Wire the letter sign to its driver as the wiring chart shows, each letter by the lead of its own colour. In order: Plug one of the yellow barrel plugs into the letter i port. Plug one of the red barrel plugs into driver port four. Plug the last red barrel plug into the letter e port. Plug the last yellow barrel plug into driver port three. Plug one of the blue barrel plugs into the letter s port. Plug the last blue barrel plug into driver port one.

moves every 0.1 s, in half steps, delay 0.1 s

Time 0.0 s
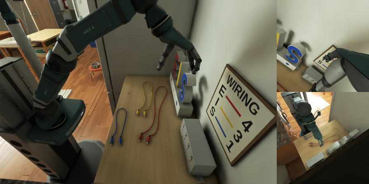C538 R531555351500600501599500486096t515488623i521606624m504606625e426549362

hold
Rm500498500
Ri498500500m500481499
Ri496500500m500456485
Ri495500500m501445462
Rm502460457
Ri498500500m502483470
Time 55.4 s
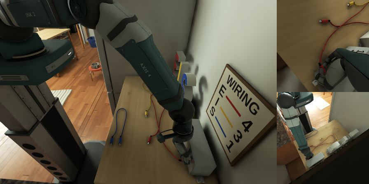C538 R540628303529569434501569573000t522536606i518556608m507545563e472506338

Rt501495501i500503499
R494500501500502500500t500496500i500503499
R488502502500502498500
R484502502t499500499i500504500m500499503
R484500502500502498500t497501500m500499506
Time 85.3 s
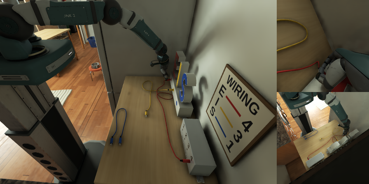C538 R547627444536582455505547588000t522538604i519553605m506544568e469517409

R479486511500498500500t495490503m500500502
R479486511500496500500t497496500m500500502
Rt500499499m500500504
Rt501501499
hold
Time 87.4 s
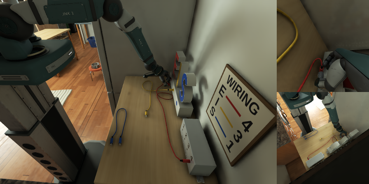C538 R550633439546585474549500587012t518528606i518566608m506544574e470514405

hold
hold
Rt500505500i500495500
hold
Ri501495500
Rt500502500i501494500
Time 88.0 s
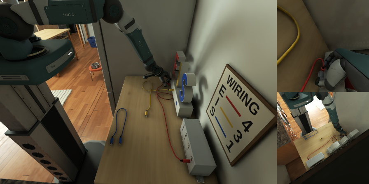C538 R550635440547585474549500587007t518531606i518562608m506543574e470515405

Ri501494500
Rt500502500i500494500
Rt500499499i500498498
Rt501503498i501496497m500500498
Rt501507496i501494495m500500497
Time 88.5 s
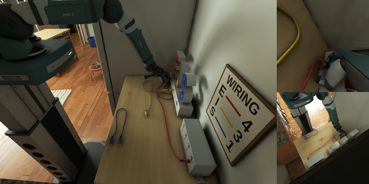C538 R550635440547585474549500587002t517533607i518557609m506543574e470515405

Rt501508496i501493496m500500497
R498502498t500508497i501491496m500500497
R490504499500500502500i502491496m500500497
R484504500t500506497i502492496m500500497
R482504500500498500500t500504498i501495497m500500497
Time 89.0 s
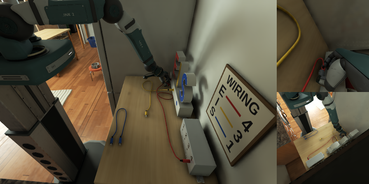C538 R549635439546585474549500587001t518534606i518556608m506543569e470515405

R484504502t500502499i500496498m500500497
Rm500500497
Rm500501498
R500502498m500501498
Rt500503499i501495497
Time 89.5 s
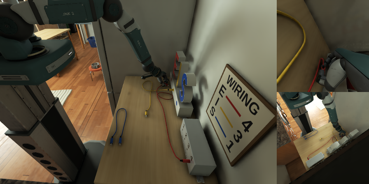C538 R546636440547585475548500588001t518534606i518556608m506544565e470514406

Rt500504498i501494496m500501499
R494502499505506507500t500505498i501493496
R486500500510514515500
R484500500512518519500t501502499i501496498
R484500502513520521500
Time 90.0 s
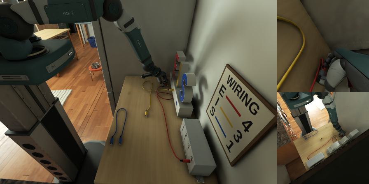C538 R545636440541588475553500585001t517535606i519556608m506545563e470513406

R486500502512522519500
R490500501514522516500t500502499
R494500499514522514500
R498500498512522515500
R500500500509516509500
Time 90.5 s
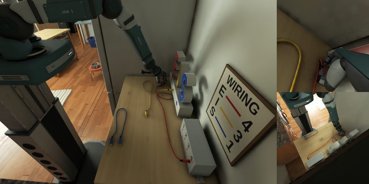C538 R540636440521596481569500572001t518534606i519556608m506545563e470511406

R500502500
hold
hold
R500486500
R500470500498498500500t501506497i501492496m500500501
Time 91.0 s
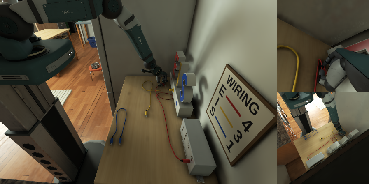C538 R540636440516597484574500567001t518535606i519556608m506545563e470511405

R500460502492490501500t501509495i502489494
R501458504484480502500t501510495
R503466506480474503500m500500499
R503478508478472503500
R503488508478472503500
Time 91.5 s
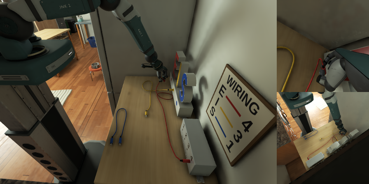C538 R540627441517595476565508576000t517535605i520555608m506545564e469503406

R503494506478472503500
R501498504480470503500
R501498506480470503500
R501500506480470505500
R501502506480470505500
